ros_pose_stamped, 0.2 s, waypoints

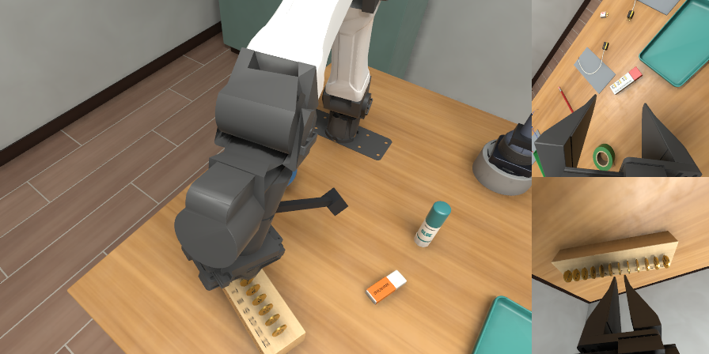R 445 -252 882, 32 -14 -94, 35 94 -2, 13. L 321 324 927, 55 -21 -81, -79 -45 -43, 75. Camera 602 -108 1331, -51 -37 -77, -57 82 -2
right_pose: {position: {x: 0.4452, y: -0.2519, z: 0.8822}, orientation: {x: 0.175, y: 0.969, z: -0.039, w: 0.172}}
right_gripper: {position: 0.0131}
left_pose: {position: {x: 0.3209, y: 0.3239, z: 0.9270}, orientation: {x: -0.795, y: 0.521, z: -0.303, w: 0.069}}
left_gripper: {position: 0.0750}

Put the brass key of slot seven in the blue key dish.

right_pose: {position: {x: 0.4452, y: -0.2519, z: 0.8622}, orientation: {x: 0.194, y: 0.963, z: -0.038, w: 0.181}}
